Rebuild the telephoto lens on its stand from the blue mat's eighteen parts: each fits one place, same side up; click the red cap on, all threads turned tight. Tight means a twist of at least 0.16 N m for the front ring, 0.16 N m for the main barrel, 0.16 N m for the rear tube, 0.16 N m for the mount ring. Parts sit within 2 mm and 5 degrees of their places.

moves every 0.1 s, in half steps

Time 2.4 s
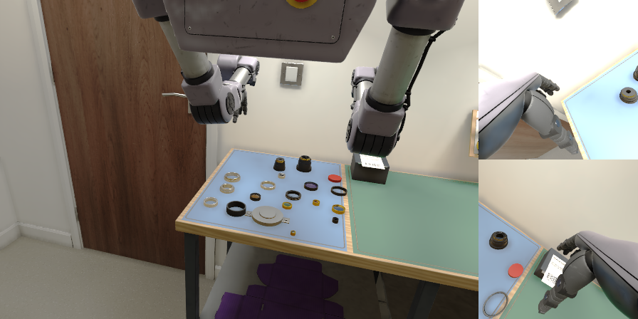C524 R611584514500600500524500597096t515488623i526605624m505606625r484606622l460602603e575553418 L504584548500600500476500403096t515512623i526395624m505394625r484394622l460398603e487548446

hold
L496500499
L481504492502498502500
L455508482504496503500
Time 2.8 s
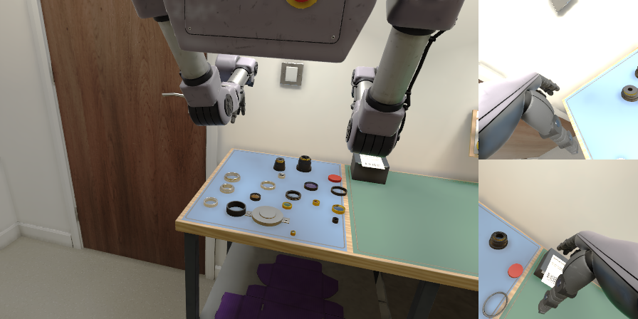C524 R611584514500600500524500597096t515488623i526605624m505606625r484606622l460602603e575553418 L501584547499600501477501403096t515512623i526395624m505394625r484394622l460398603e486549445

L429510469505492505500
L407508456507492509500
L395502441512492513500
L390492430512492515500
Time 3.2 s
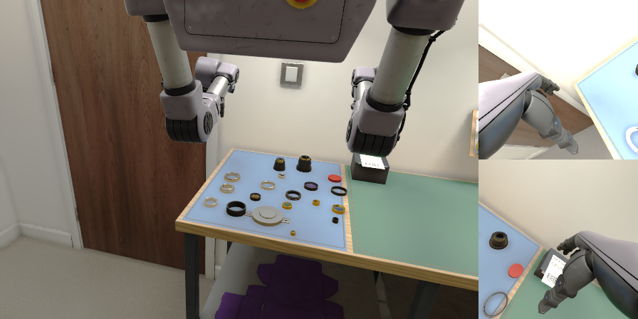C524 R611584514500600500524500597096t515488623i526605624m505606625r484606622l460602603e575553418 L480585536491599509483507402096t515512623i526395624m505394625r484394622l460398603e475556433

L391480422512496517500
L403470420512498517500
L418464418512500515500
L436460426510504515500
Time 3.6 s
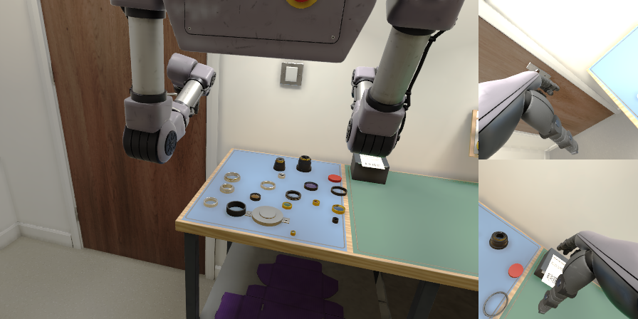C524 R611584514500600500524500597096t515488623i526605624m505606625r484606622l460602603e575553418 L459577519480596518482515403096t515512623i526395624m505394625r484394622l460398603e457560413

L454460440508504513500
L470468454507504507500
L482478468505504505500
L492490487
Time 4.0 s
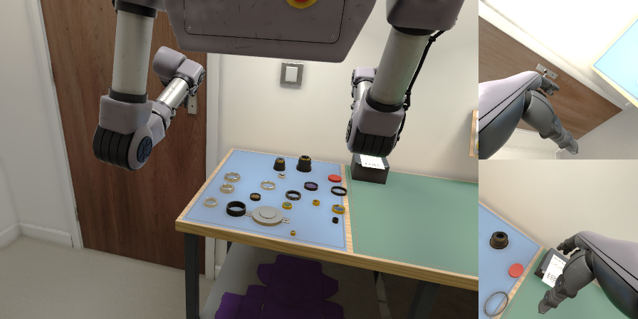C524 R610584514500600500524500597096t515488623i526605624m505606625r484606622l460602603e575553418 L453571510475594524478518404096t515512623i526395624m505394625r484394622l460398603e447558402

L500496498
hold
hold
hold
R503502496
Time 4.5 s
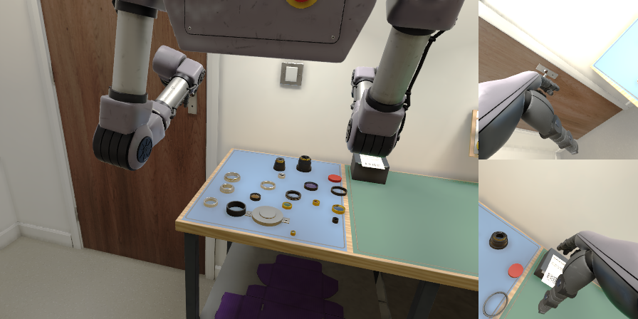C524 R611584514500600500524500597096t515488623i526605624m505606625r484606622l460602603e575553418 L453571510475594524478518404096t515512623i526395624m505394625r484394622l460398603e447558402

R514506482
R533510459502500500500
R550514435504500497500
R557512412504498497500
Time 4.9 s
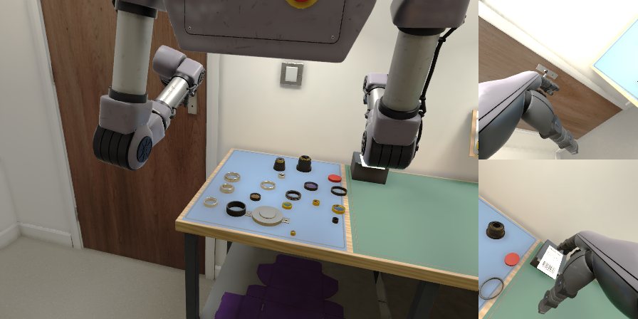C524 R619586503501600502524498597096t515488623i526605624m505606625r484606622l460602603e581556409 L453571510475594523478518404096t515512623i526395624m505394625r484394622l460398603e447558402

R553506398504494497500
R544496391503488496500
R524486392501482496500
R500478395500476500500
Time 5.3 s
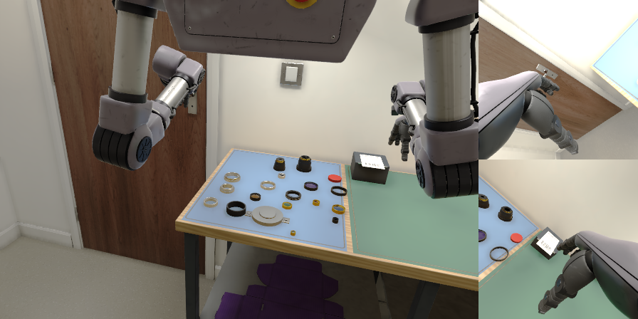C524 R626584479504600504513495599096t515488623i526605624m505606625r484606622l460602603e597556381 L453571510475594523478518404096t515512623i526395624m505394625r484394622l460398603e446558402

R479476406496474503500
R467476420494472503500
R461480435495474505500
R465486450495480507500
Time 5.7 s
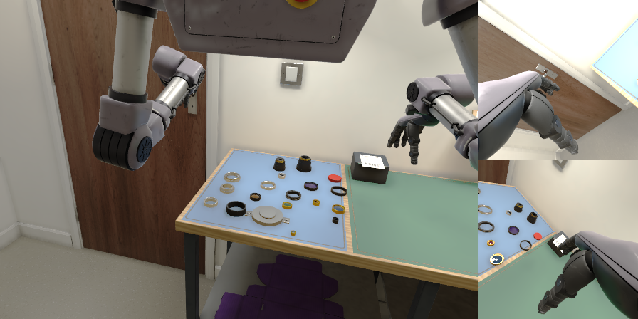C524 R618579462502600502493498600096t515488623i526605624m505606625r484606622l460602603e611545359 L453571510475594523478518404096t515512623i526395624m505394625r484394622l460398603e446558402

R476492471495488505500
R489496489
hold
R500500500
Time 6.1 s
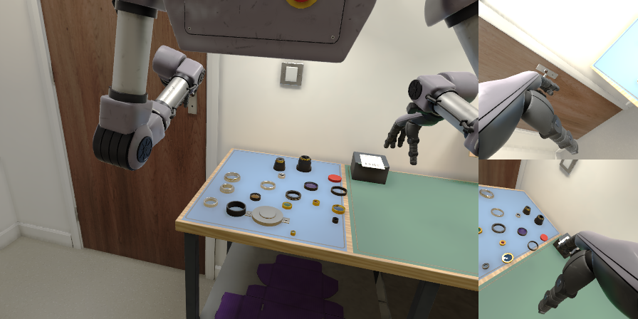C524 R616578459500600500490500599096t515488623i526605624m505606625r484606622l460602603e614542355 L453571510475594523478518404096t515512623i526395624m505394625r484394622l460398603e447558402

hold
hold
B501504500
B502512500
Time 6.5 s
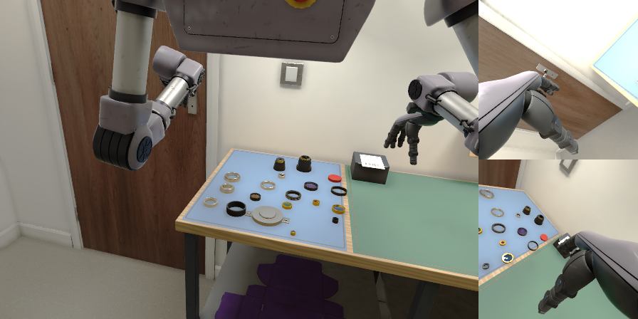C524 R615578460500600500490500599096t515488623i526605624m505606625r484606622l460602603e613542356 L452571511475594523478518404096t515512623i526395624m505394625r484394622l460398603e446558402

B503522500
B504532500
B505541500
B506549499
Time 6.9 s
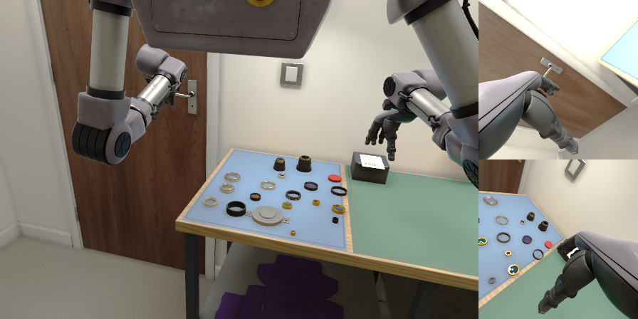C524 R601578465500600500490500599096t515488623i526605624m505606625r484606622l460602603e601542361 L438571516475594523478518404096t515512623i526395624m505394625r484394622l460398603e434558407

B507556499
B508560500
B509565500
B509566500
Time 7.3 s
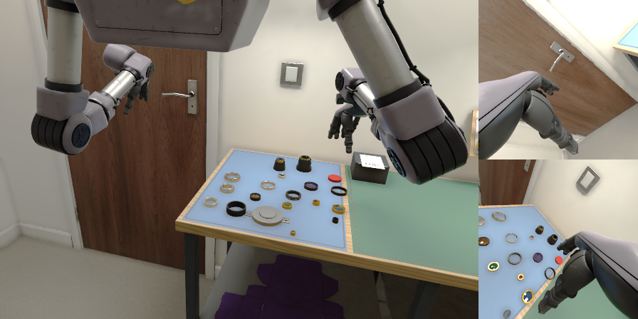C524 R575578476500600500490500600096t515488623i526605624m505606625r484606622l460602603e576542370 L411571527475594524478518404096t515512623i526395624m505394625r484394622l460398603e409558417

B508565499
B508565499
L498500500 B508561500
B508558500
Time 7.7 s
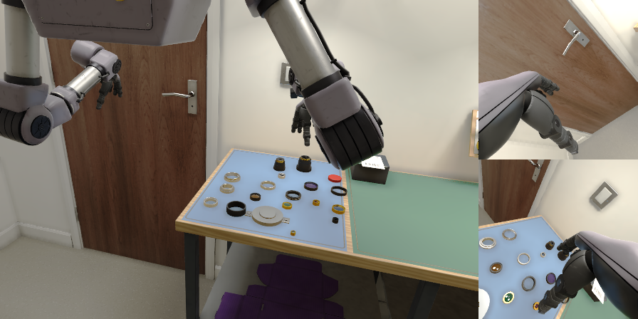C524 R549578486500600500490500600096t515488623i526605624m505606625r484606622l460602603e549542381 L385571537475594524478518404096t515512623i526395624m505394625r484394622l460398603e382558428

B507553500
B506546499
B505538499
B504529500
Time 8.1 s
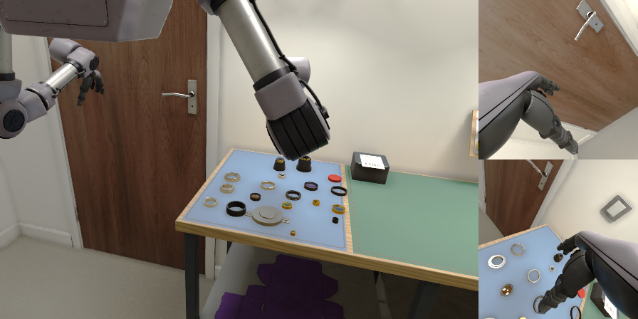C524 R530578493500600500490500600096t515488623i526605624m505606625r484606622l460602603e530542388 L367571545475594524477518404096t515512623i526395624m505394625r484394622l460398603e363558436

B503520500
B501510500
hold
hold
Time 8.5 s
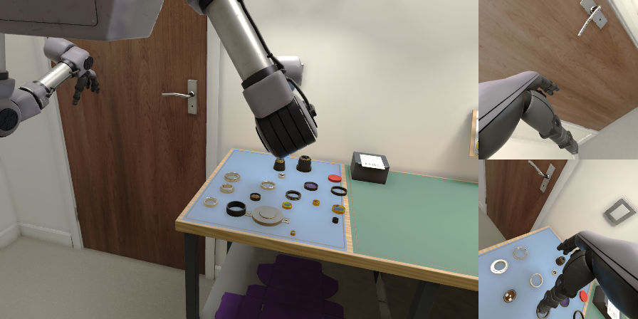C524 R527578494500600500490500600096t515488623i526605624m505606625r484606622l460602603e524542390 L364571546475594524477518404096t515512623i526395624m505394625r484394622l460398603e357558438

hold
hold
hold
R500494500 L500496500
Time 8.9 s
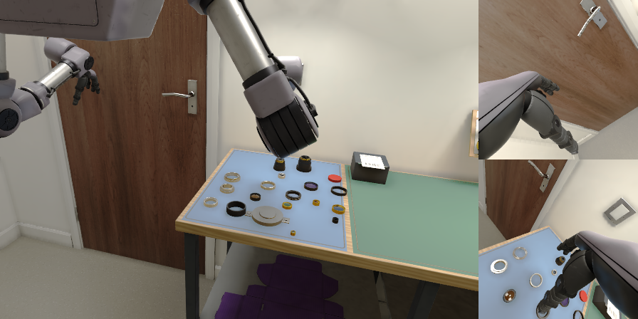C524 R527578494500600500490500600096t515488623i526605624m505606625r484606622l460602603e525542390 L364571546475594524477518404096t515512623i526395624m505394625r484394622l460398603e358558438

R500484500e500484500 L500484500e500484500
R500476500e496474501 L500474500e500472500
R500478500e496476501 L500476500e500472498
L500490500
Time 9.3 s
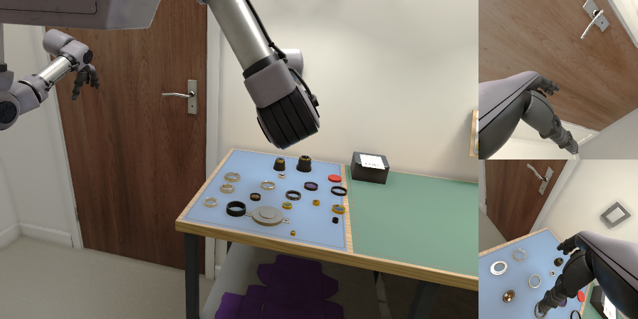C524 R527574494500600500490500600096t515488623i526605624m505606625r484606622l460602603e524538390 L364566546475594524477518404096t515512623i526395624m505394625r484394622l460398603e357554438

hold
R500500500
hold
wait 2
Rr500499500
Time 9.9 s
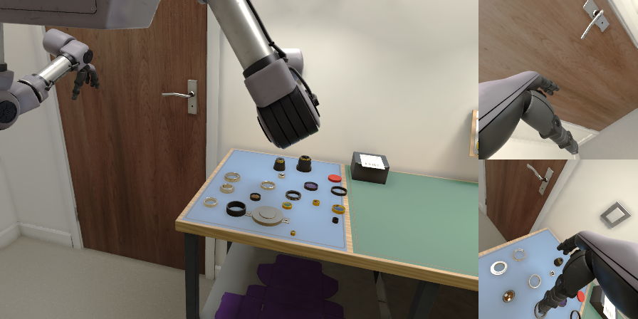C524 R527574494500600500490500600096t515488623i526605624m505606625r484606622l460602603e525538390 L364566546475594524477518404096t515512623i526395624m505394625r484394622l460398603e357554438

Rr502480500l502492504
Rr504448487l508464505
Rr505438457l512440485
Rr503459448l510448457
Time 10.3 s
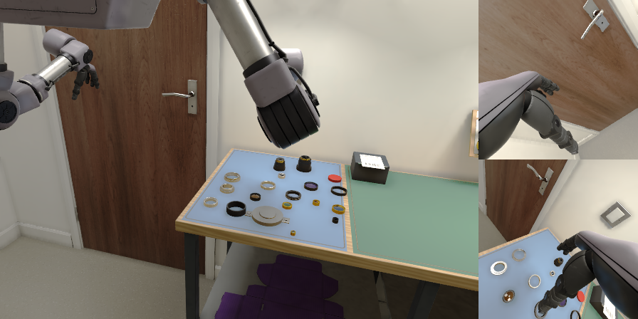C524 R527574494500600500490500600096t515488623i526605624m505606625r489544593l471550599e525538390 L364566546475594524477518404096t515512623i526395624m505394625r484394622l460398603e357554438

Rr500487462l505474455
Rr500499484
Rr500500495l500501491
Rl500501496 E498504
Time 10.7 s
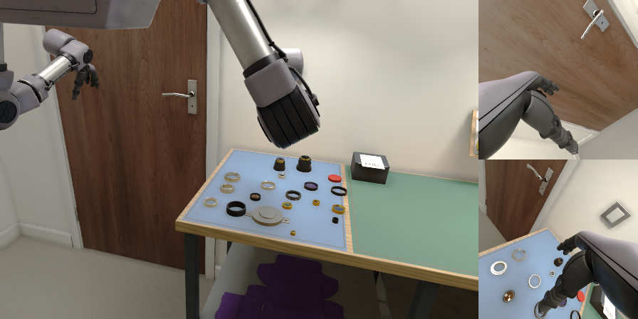C524 R527574494500600500490500600096t515488623i526605624m505606625r489540567l473537561e525538390 L364566546475594524477518404096t515512623i526395624m505394625r484394622l460398603e357554438

E484502
E456498
E423493
E392487
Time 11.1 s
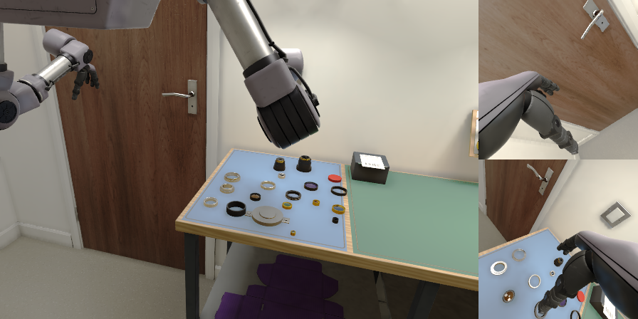C524 R527574494500600500490500600096t515488623i526605624m505606625r489540567l473538560e525538390 L364566546475594524477518404096t515512623i526395624m505394625r484394622l460398603e357554438

E371482
E359480
E362481
E379483
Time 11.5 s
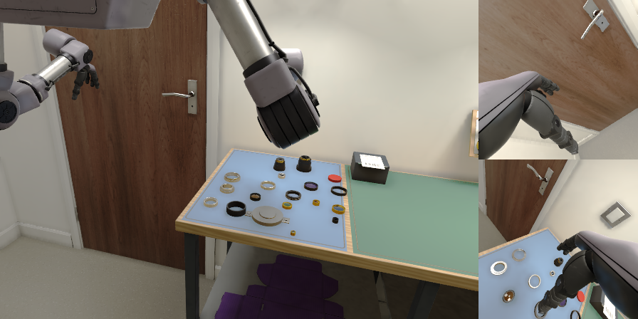C524 R527574494500600500490500600096t515488623i526605624m505606625r489540567l473538560e525538390 L364566546475594524477518404096t515512623i526395624m505394625r484394622l460398603e357554438

E407487
E443492
hold
hold
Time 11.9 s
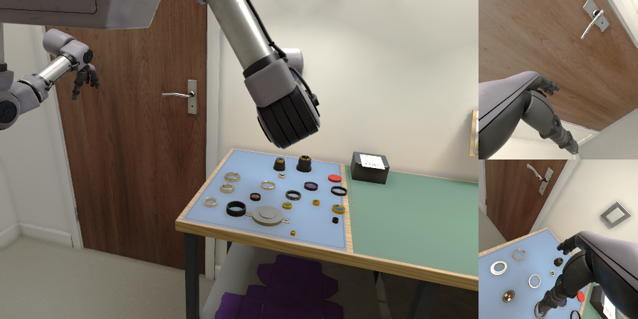C524 R527574494500600500490500600096t515488623i526605624m505606625r489540567l473538560e525538390 L364566546475594524477518404096t515512623i526395624m505394625r484394622l460398603e357554438

hold
hold
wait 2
R494508504t500501500i500499500m500499500
R488518508500494500500t500504501i500496501m500495500
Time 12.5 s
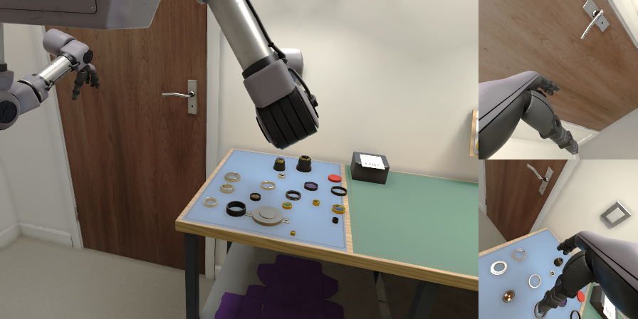C524 R527574495500600500490500600096t515488623i526605625m505606625r489540567l473538560e523539391 L364566546475594524477518404096t515512623i526395624m505394625r484394622l460398603e357554438

R476532517500478500500t500504501i500495501
R467548524500458500500t500506501i499494501m500495500
R454566531500440500500t500505501m500495500
R445578537500428500500t500511502i500496501r500500499l500500499
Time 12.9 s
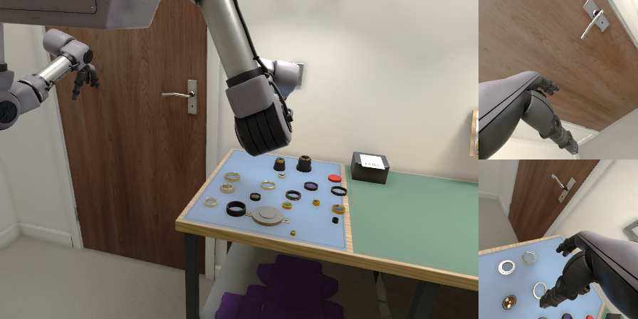C524 R520585500500600500462500592089t515495624i525598626m505600625r489540567l473538560e513547400 L364566546475594524477518404096t515512623i526395624m505394625r484394622l460398603e358554438

R439582541500422500500t500501500i500500499m500499500l500500499
R439582541500422500500t500503500i500499500m500498500
R441580542500424500500t500511501i500495501m500493500r500501498l500500498
R447574538500430500500t500498499i500501500m500499500r500500501l500500501
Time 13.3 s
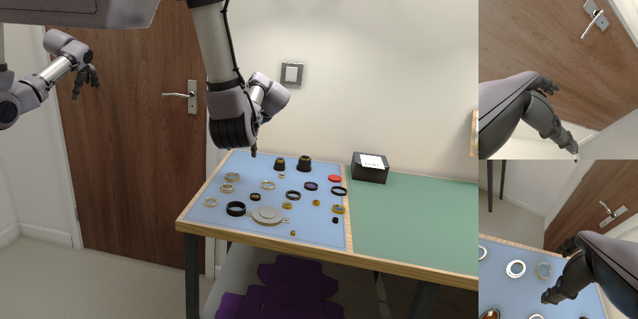C524 R506604509500600500417500555079t515501625i525596626m505595625r489540565l473538558e499553424 L364566546475594524477518404096t515512623i526395624m505394625r484394622l460398603e358554438

R457560528500442500500t500495499i500502499m500502500r500500501
R469546520500456500500
R483534511500476500500
R494522504500492500500
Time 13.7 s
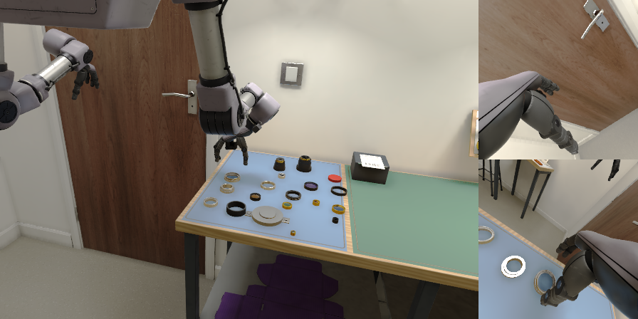C524 R499615514499600500403499525086t515497624i525597625m505597625r489540566l473538560e493552439 L364566546475594524477518404096t515512623i526395624m505394625r484394622l460398603e358554438

R500512500
R502506501
hold
hold
hold
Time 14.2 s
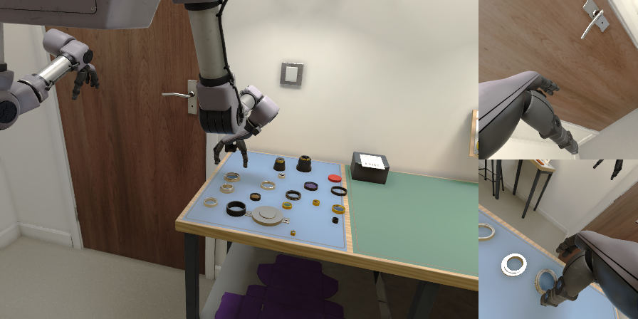C524 R499616514500600500403500525086t515496624i525598625m505597625r489540566l473538560e493552440 L364566546475594524477518404096t515512623i526395624m505394625r484394622l460398603e357554438

hold
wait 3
R504510506
R509520510
R507522509501500498500
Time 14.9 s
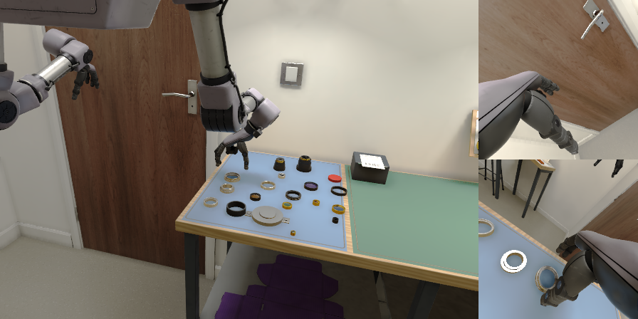C524 R500619515500600500403500525086t515496624i525598625m505597625r489540566l473538560e493551442 L364566546475594524477518404096t515512623i526395624m505394625r484394622l460398603e357554438

R504522506
R499516502
R499508502
hold
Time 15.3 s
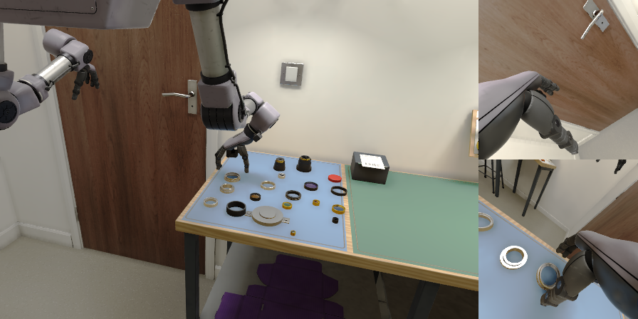C524 R500622515500600500403500525086t515496624i525598625m505597625r489540566l473538560e493551443 L364566546475594524477518404096t515512623i526395624m505394625r484394622l460398603e358554438

hold
hold
R500506500t500504500i500495500m500496500
R502514501t500505500i499494500m500495500
R502522501t500505500i499494500m500495500
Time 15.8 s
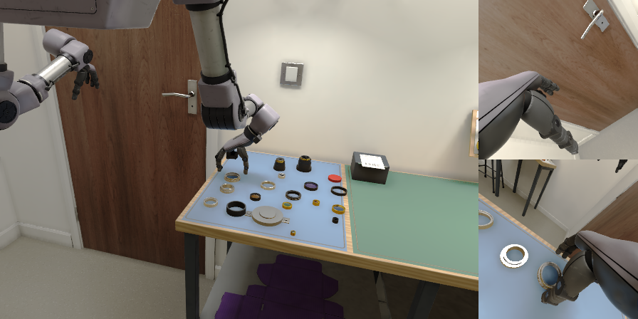C524 R501624516500600500403500525077t515501624i525592625m505593625r489540566l473538560e493551444 L364566546475594524477518404096t515512623i526395624m505394625r484394622l460398603e357554438

R502524501t500505500i499494500m500495500
R500522500t500505500i499494500m500495500
R500516500t500505500i499494500m500495500
R500510500t500505500i499494500m500495500
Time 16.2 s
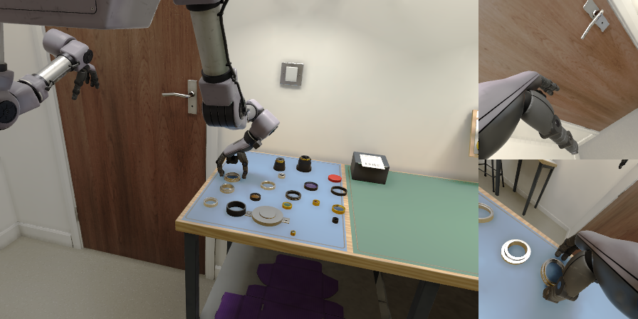C524 R501629516500600500403500525065t515506624i524585625m505587625r489540566l473538560e494550446 L364566546475594524477518404096t515512623i526395624m505394625r484394622l460398603e357554438

Rt500505500i499494500m500495500
Rt500504500i499495500m500495500
R500500500t500504500i500495500m500495500
Rt500504500i500495500m500495500
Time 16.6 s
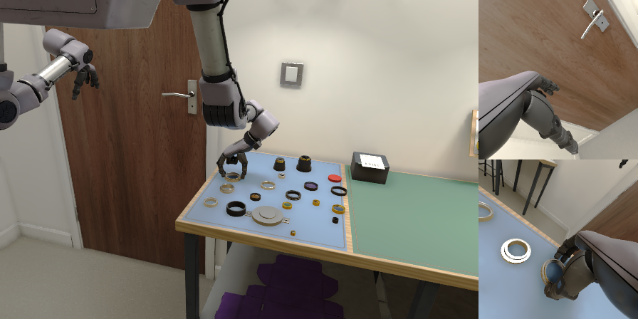C524 R501629516500600500403500525054t515511624i523579625m505581625r489540566l473538560e494550447 L364566546475594524477518404096t515512623i526395624m505394625r484394622l460398603e357554438

Rt500504500i500499500m500495500
Rt500504500i500501500m500495500
Rt499500500i500500501m500499500
Rt500506500i500496500m500497499r500500499l500500499
Rt500507499r500500497l500500498
Rt500508499i500495499m500496499l500500497
R500492500t500508499m500495499r500500497
